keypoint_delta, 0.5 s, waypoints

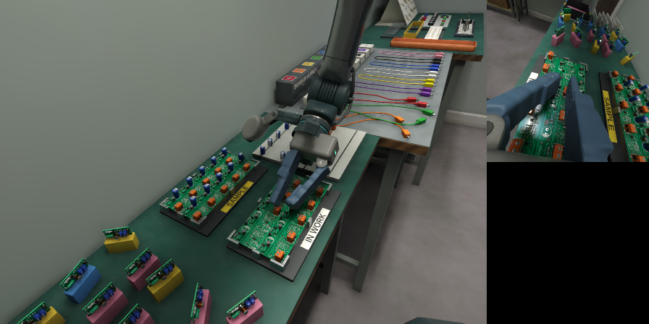R 36 374 381, -50 52 -69, -82 -1 58, 14. Base. Camera 424, -5 59 81, 100 9 0

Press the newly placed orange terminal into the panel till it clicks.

R503490505506503498498503502 B500501500
